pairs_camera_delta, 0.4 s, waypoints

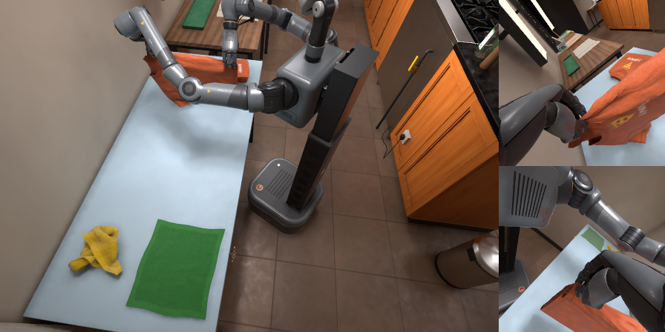R -72 -468 1186, -2 54 84, -12 83 -54, 0, tips 17 43 121, 25 58 124, 6 59 124, -13 54 121. L -438 -513 1201, -2 54 84, -12 83 -54, 1, tips 18 -42 121, 25 -60 124, 6 -60 124, -13 -54 121. Base. Camera 1841, 2 -54 -84

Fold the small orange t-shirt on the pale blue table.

R: position x=-5 y=+32 z=+3 rotation rx=-0.1 ry=-0.1 rz=+0.2 thumb thumb_x=+2 thumb_y=+18 thumb_z=-8 index index_x=-1 index_y=-15 index_z=-6 middle middle_x=+0 middle_y=-7 middle_z=-3 ring ring_x=+0 ring_y=+0 ring_z=+0 | L: position x=-5 y=+28 z=+6 rotation rx=-0.3 ry=+0.1 rz=-0.1 grip=-1 thumb thumb_x=+2 thumb_y=-19 thumb_z=-8 index index_x=-1 index_y=+14 index_z=-5 middle middle_x=+0 middle_y=+8 middle_z=-3 ring ring_x=+0 ring_y=+0 ring_z=+0 | base forward=+0 left=+0 turn_left=+0.0
